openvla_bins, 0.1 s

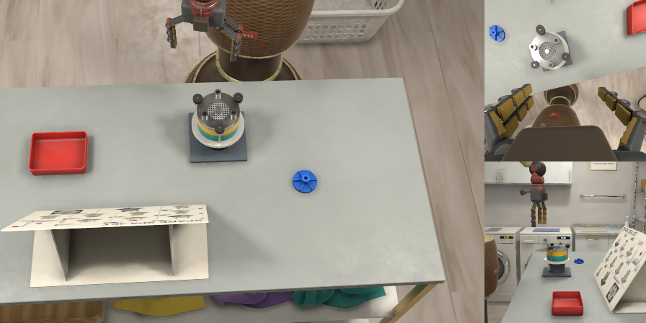R -91 -265 1548, -5 45 89, -99 -15 2, 132. Base. Camera 1522, 5 -45 -89

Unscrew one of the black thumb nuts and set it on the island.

130 133 126 128 130 133 178 128 128 128
